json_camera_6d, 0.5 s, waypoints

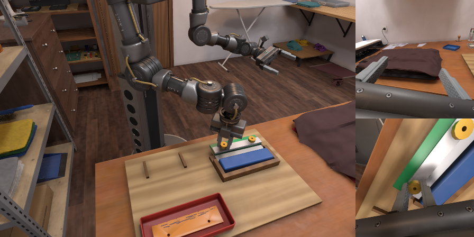R 173 98 736, 1 77 64, 91 27 -33, 24. L 499 -251 922, 59 57 -58, -77 62 -17, 110. Base. Camera 1364, 0 -77 -64
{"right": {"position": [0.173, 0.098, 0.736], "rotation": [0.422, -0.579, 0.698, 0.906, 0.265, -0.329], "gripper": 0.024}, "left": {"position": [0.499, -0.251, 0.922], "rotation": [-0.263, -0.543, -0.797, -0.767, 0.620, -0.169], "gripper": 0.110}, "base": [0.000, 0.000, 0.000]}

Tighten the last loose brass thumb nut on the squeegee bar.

{"right": {"position": [0.172, 0.098, 0.737], "rotation": [0.996, 0.052, -0.071, -0.088, 0.634, -0.768], "gripper": 0.014}, "left": {"position": [0.500, -0.251, 0.922], "rotation": [-0.264, -0.543, -0.797, -0.766, 0.620, -0.169], "gripper": 0.110}, "base": [0.000, 0.000, 0.001]}
